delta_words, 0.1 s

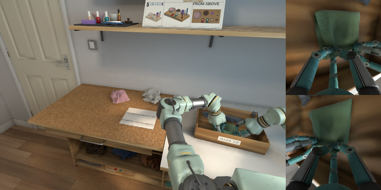R 551 631 708, -42 81 40, 50 58 -64, 0, tips 0 -4 148, 7 4 149, -9 7 149. L 467 630 738, 43 90 12, 89 -44 14, 2, tips 0 9 148, 7 -5 149, -8 -5 149. Base. Camera 666, 0 47 88, 100 -1 0

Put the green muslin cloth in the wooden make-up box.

R right 0 tipaway 0t500491499i503501496m499499496 L right 0 close 2t500504497i502500495m499499496 B500500500
